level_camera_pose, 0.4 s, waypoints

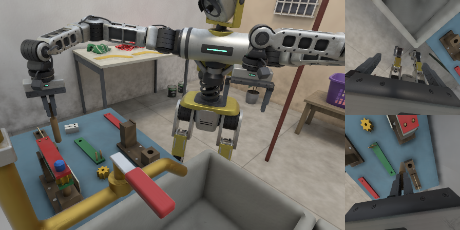R -397 373 633, -1 100 0, -84 -1 -54, 7. L 247 290 604, 0 100 0, -96 0 26, 110. Base. Camera 568, 3 49 87, 100 -6 0
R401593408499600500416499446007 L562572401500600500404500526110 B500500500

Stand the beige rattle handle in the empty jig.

R428592405500600500401500487000
